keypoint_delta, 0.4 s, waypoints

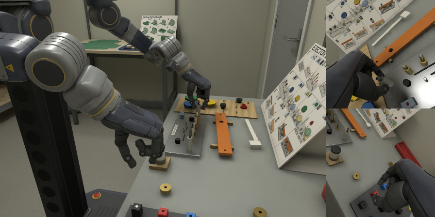R -47 288 389, 0 100 0, 96 0 28, 12, tips 15 28 124, 15 67 126, 6 43 74, -10 41 66, -21 39 59. L 125 373 829, 0 100 0, -97 0 24, 7, tips 15 -32 124, 16 -62 125, 7 -45 63, -10 -43 56, -22 -42 51. Base. Camera 426, -1 42 91, 100 2 0

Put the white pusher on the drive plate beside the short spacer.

R500500500496500499504500502t500500500i500500500m500500500r500500500l500500500 L500500500495500501505500499t500503500i499497500m500501506r500502506l501502505 B500500500
